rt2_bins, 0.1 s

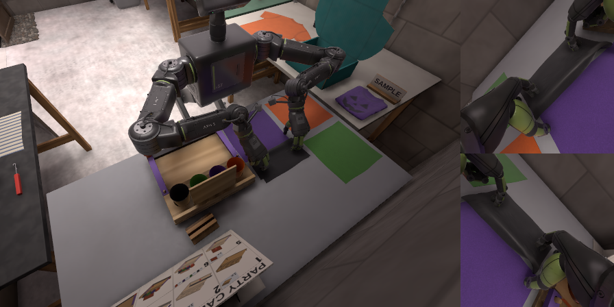R 440 -82 19, -5 1 -100, 97 24 -5, 70, tips 15 4 125, 24 90 126, 6 89 125, -10 40 67, -21 39 60. L 437 106 18, -5 0 -100, -97 24 5, 70, tips 15 -4 124, 24 -89 126, 7 -89 125, -10 -40 66, -21 -39 60. Base. Camera 758 -413 725, -47 31 -83, 53 85 1

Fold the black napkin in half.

0 130 128 127 128 128 128 68 128 128 128 128 128 128 128 128 128 128 128 128 128 128 128 129 128 128 128 128 128 70 128 128 128 128 128 128 128 128 128 128 128 128 128 128 128 128 128 128
